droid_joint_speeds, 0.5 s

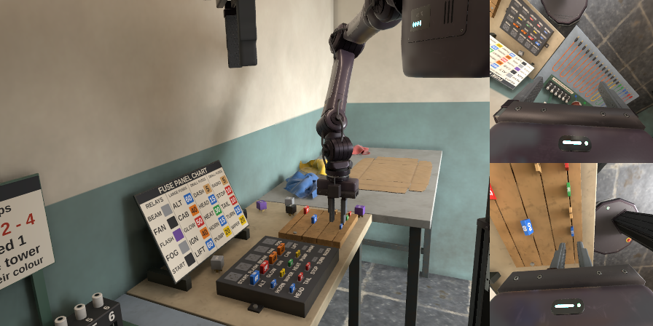R joints -12 78 -57 111 -24 -31 43, 168 -352 62, 0 0 -100, -80 61 0, 22. L joints 132 23 -121 94 -75 37 156, 499 115 516, 0 0 -100, 0 100 0, 110. Torso joints 927. Base. Camera 578 645 498, -14 -96 -24, -99 16 -5

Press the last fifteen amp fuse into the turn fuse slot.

[-0.07, 0.03, -0.05, -0.06, 0.15, 0.08, -0.08, 0.80, 0.00, 0.00, 0.00, 0.00, 0.00, 0.00, 0.00, 0.00, 0.000, 0.000, 0.000, 0.000]
